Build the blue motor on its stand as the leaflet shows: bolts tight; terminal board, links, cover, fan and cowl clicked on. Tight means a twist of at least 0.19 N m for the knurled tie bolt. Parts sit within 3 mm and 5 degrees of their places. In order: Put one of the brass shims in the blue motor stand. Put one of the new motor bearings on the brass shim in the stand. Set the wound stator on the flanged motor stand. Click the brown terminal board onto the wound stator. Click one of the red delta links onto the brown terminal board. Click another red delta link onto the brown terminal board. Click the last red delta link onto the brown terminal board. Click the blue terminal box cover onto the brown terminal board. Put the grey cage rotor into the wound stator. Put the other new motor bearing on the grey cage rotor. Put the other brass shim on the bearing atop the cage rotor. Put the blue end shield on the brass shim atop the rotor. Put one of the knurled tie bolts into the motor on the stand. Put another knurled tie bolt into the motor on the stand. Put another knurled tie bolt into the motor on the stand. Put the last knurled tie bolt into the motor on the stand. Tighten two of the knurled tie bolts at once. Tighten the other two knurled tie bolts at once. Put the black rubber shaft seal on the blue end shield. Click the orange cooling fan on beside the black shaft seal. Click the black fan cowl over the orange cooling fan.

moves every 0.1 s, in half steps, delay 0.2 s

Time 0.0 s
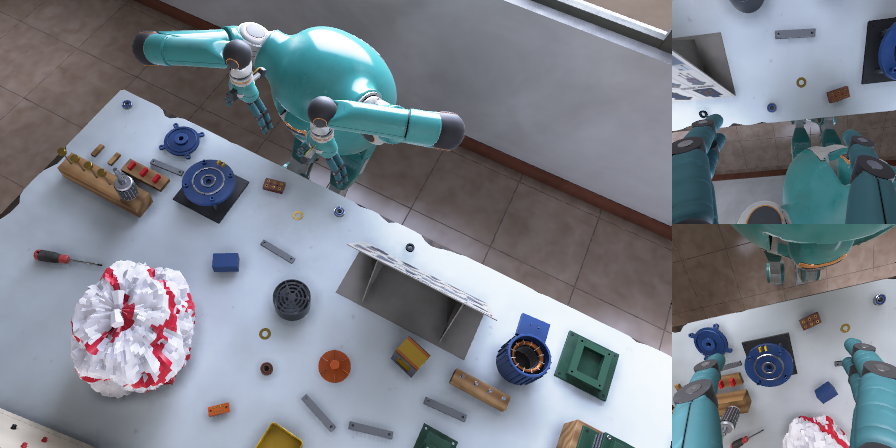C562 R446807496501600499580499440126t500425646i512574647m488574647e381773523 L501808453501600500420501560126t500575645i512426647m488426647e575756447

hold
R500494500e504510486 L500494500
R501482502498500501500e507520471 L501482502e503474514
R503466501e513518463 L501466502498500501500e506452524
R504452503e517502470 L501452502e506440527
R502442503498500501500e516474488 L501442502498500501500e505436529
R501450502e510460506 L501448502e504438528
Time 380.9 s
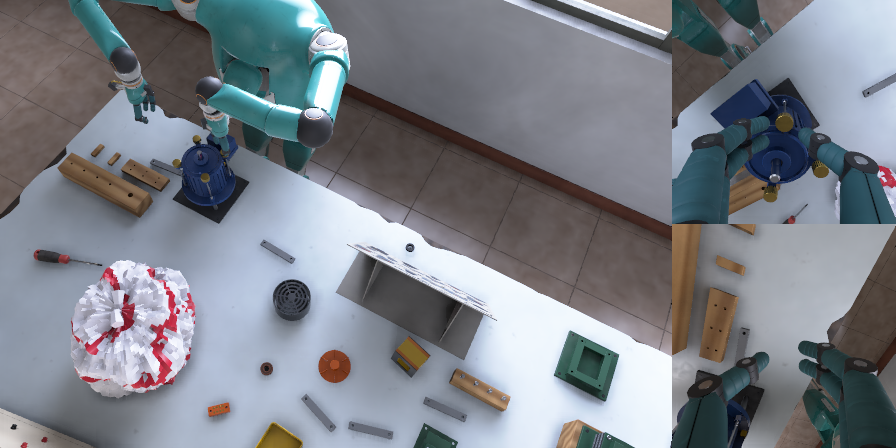C562 R359843522500600500507500600032t500475645i512524646m488524646e319769583 L428822478500600500541500409031t500525646i512476647m488476647e495756446

hold
R500500500
L500502500
L499510498500502500500
L501520497
L501530497
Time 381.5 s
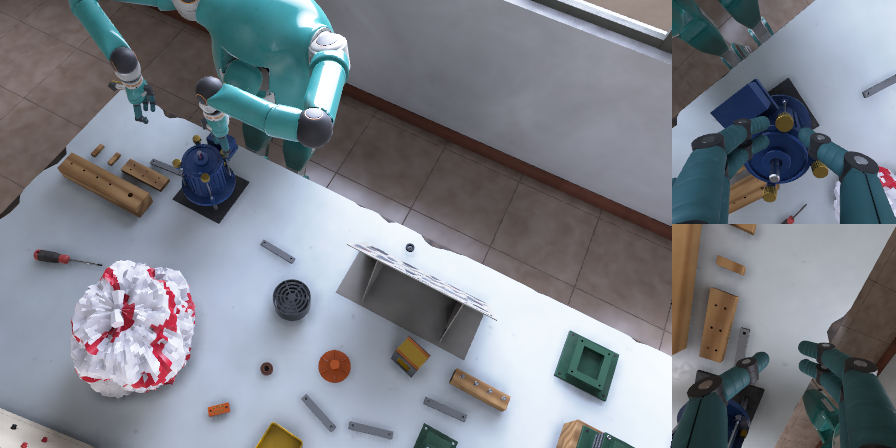C562 R359843522500600500507500600032t500475645i512524646m488524646e319769583 L428823478500600500542500409031t500525646i512476647m488476647e495756446

L502532499i500501500m500501500
L500526500
L500518500
L500510500
hold
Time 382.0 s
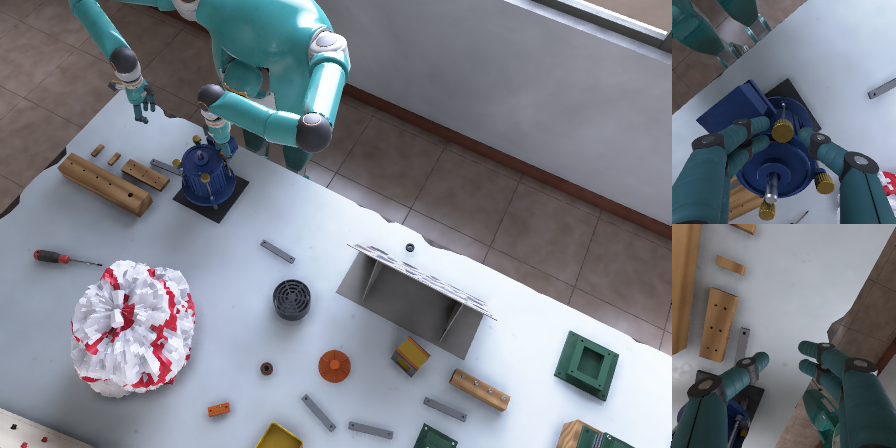C562 R359843522500600500507500600032t500475645i512524646m488524646e319769583 L428830478500600500541500409031t500525646i512477647m488477647e495760445

hold
Lt500497500i500503500m500503500
Lt500495500i500505500m500506500
Lt500495500i500505500
Lt500495500i500505500m500506500
Lt500495500i500505500m500506500
Lt500495500i500505500m500506500
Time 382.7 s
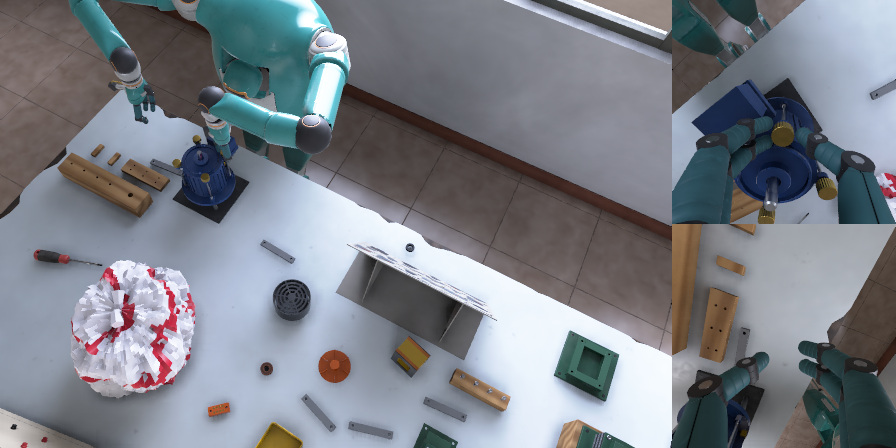C562 R359843522500600500507500600032t500475645i512524646m488524646e319769583 L428831478500600500541500409023t500521646i512481647m488481647e495761445

Lt500496499i500503499m500504499
Lt500481491i500514494m500515493
Lt500468481i500525488m500525487
Lt500463475i500530484m500530483
L500498500500502500500t500464476
L500498500500510500500t500464477m500530484
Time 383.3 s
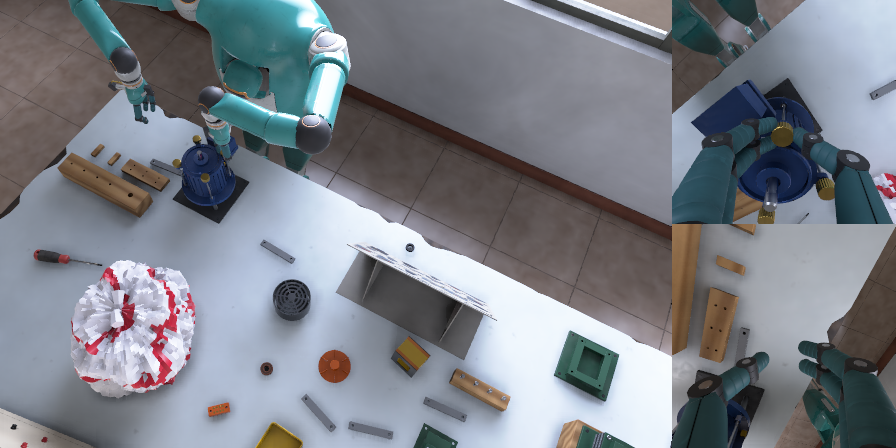C562 R359843521500600500507500600032t500475645i512524646m488524646e319769583 L429831478500600500541500409014t500516645i512485646m488485646e495761445

L498498501500522500500
L498498501500528500500
L498498501500528500500
L498498501500524500500
L501498502500516500500
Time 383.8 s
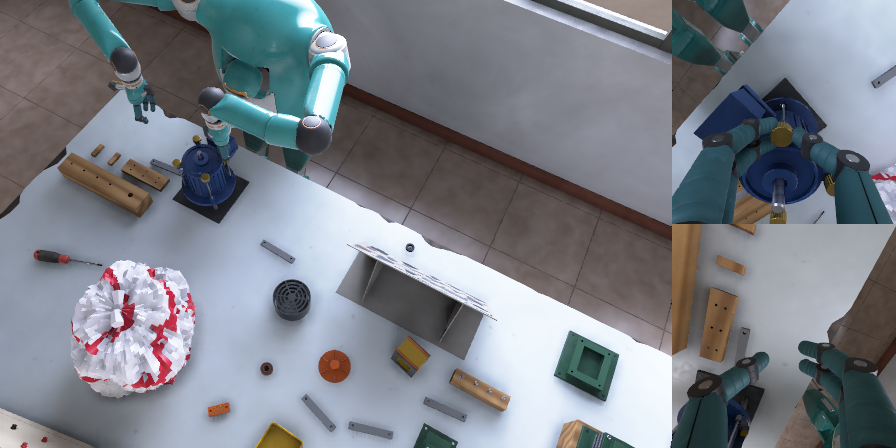C562 R359843521500600500507500600032t500475645i512524646m488524646e319769583 L428831478500600500526500404013t500516644i512485646m488486646e495762445

L503498501500512500500
L503498501500510500500e499490503
L503498501500510500500e499490503
L503498501500510500500e500498500
L503498501499512498500
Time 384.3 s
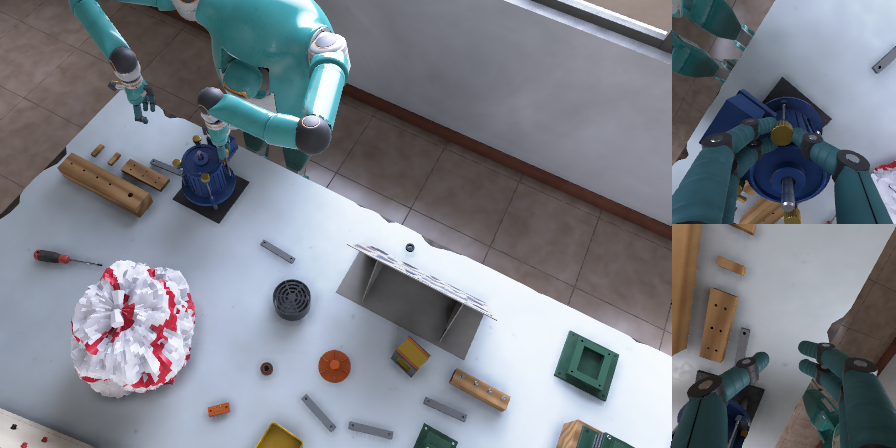C562 R359843521500600500507500600032t500475645i512524646m488524646e319769583 L428831478500600501514501401012t500515644i512484646m488488646e495761445

L504498503499512498500
L504498503498510501500i500531484m500527485
L505498502498512501500
L505498502500512500500
L501500502500498500500
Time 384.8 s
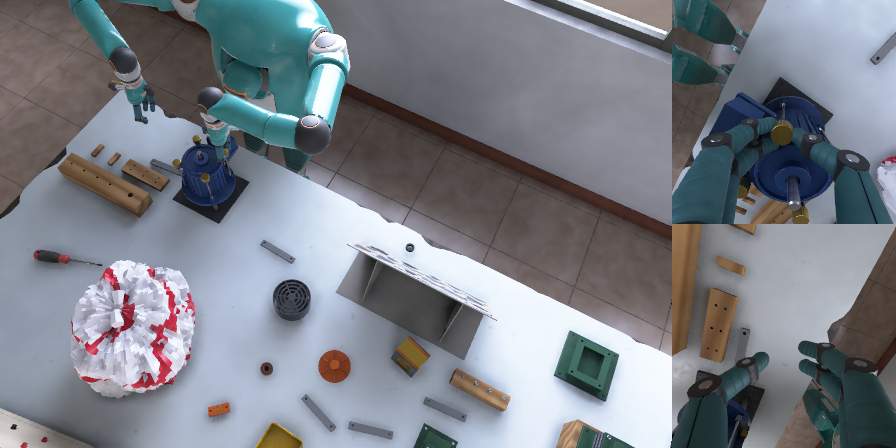C562 R359843521500600500507500600032t500475645i512524646m488524646e319769583 L428831478500600500505500400012t500515644i512484646m488488646e494761445

hold
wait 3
L503498501500502500500t500469482i500527487m500522489
Lt500486494i500512496m500510496
L503496501t500501500i500500501m500499500
Lt500502500i500499500m500498500
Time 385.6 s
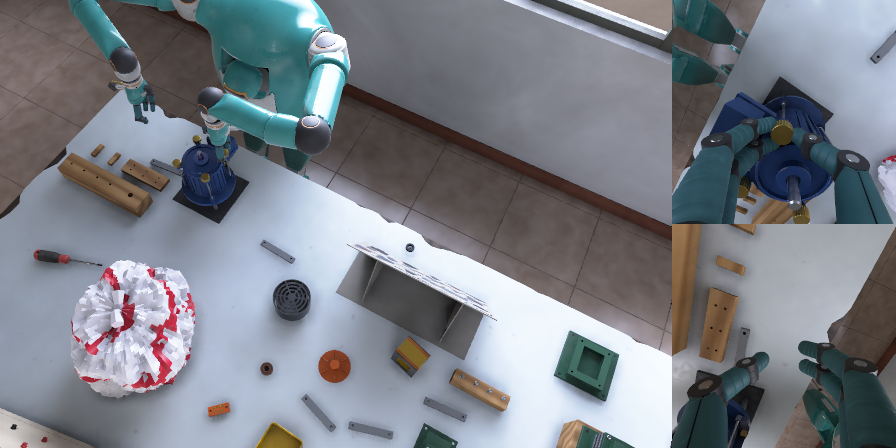C562 R359843521500600500507500600032t500475645i512524646m488524646e319769583 L428831478500600500505500400012t500516644i512484646m488489646e494761445

Lt500503500i500497500m500497500
L502498499t500503499i500496499m500497499
Lt500505500i500495500m500492500
Li500497500m500491500
Rt500499501i500501501 L500500500t500502501
